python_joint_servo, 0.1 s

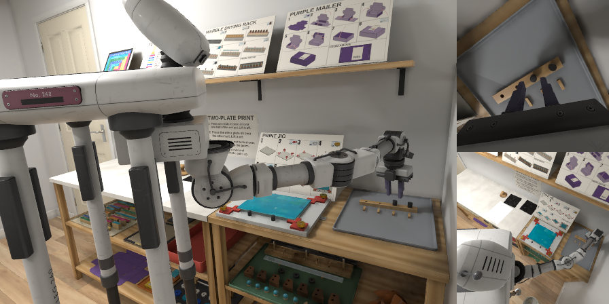R joints -3 88 -81 38 81 -83 5, 924 294 869, 15 12 -98, 60 -80 0, 31. Torso joints 592. Base. Camera 281 -719 1326, 1 97 -23, 100 -3 -7
arm.servo_j([-0.060, 1.542, -1.416, 0.669, 1.419, -1.450, 0.082])
arm.gripper.move(0.031)
torso.move(0.592)
base.move(0.000, 0.000, 0.000)

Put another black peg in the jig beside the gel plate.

arm.servo_j([-0.067, 1.526, -1.417, 0.656, 1.411, -1.436, 0.076])
